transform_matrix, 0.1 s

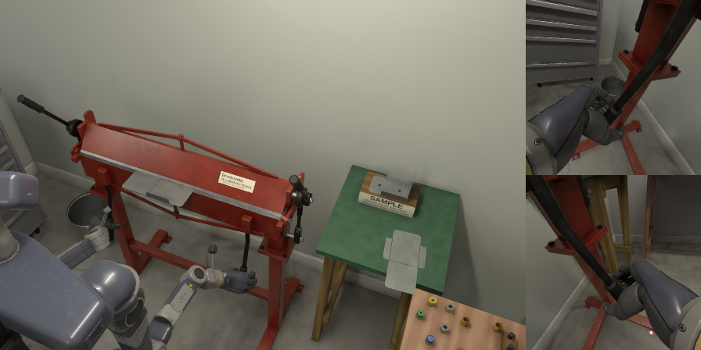R 564 -287 539, 72 7 -69, 7 -100 -2, 40, tips 15 19 124, 21 74 125, 4 74 125, -13 75 122, -27 77 110. L 566 284 540, 71 -8 -70, -9 -100 3, 40, tips 15 -19 124, 21 -74 125, 4 -75 125, -13 -75 121, -27 -77 109. Base. Camera -290 -723 1945, 66 28 -69, 39 -92 0
right matrix: 0.692 0.075 0.718 0.564 0.035 -0.997 0.070 -0.287 0.721 -0.023 -0.692 0.539; gripper: 0.040; thumb: 0.015 0.019 0.124; index: 0.021 0.074 0.125; middle: 0.004 0.074 0.125; ring: -0.013 0.075 0.122; little: -0.027 0.077 0.110
left matrix: 0.696 -0.089 0.712 0.566 -0.041 -0.996 -0.084 0.284 0.717 0.030 -0.697 0.540; gripper: 0.040; thumb: 0.015 -0.019 0.124; index: 0.021 -0.074 0.125; middle: 0.004 -0.075 0.125; ring: -0.013 -0.075 0.121; little: -0.027 -0.077 0.109
base: 0.000 0.000 0.000

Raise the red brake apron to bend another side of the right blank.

right matrix: 0.692 0.075 0.718 0.565 0.035 -0.997 0.070 -0.287 0.721 -0.023 -0.692 0.539; thumb: 0.015 0.020 0.124; index: 0.020 0.075 0.125
left matrix: 0.696 -0.090 0.712 0.568 -0.041 -0.995 -0.087 0.283 0.717 0.031 -0.697 0.539; thumb: 0.016 -0.020 0.125; index: 0.021 -0.073 0.125
